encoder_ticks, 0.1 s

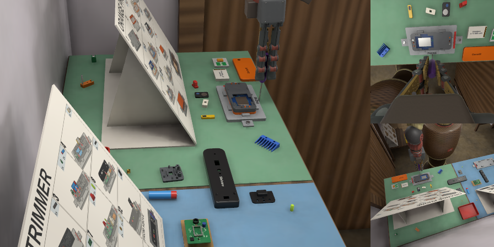R joints 53 13 34 104 -3 30 -37, 308 -380 890, -4 1 -100, -22 -97 0, 15. Torso joints 243. Base. Camera 839 571 1418, -29 -80 -53, -94 33 2
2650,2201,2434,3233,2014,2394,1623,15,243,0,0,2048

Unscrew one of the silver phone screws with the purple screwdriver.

2658,2192,2440,3243,2046,2367,1588,13,243,0,0,2048
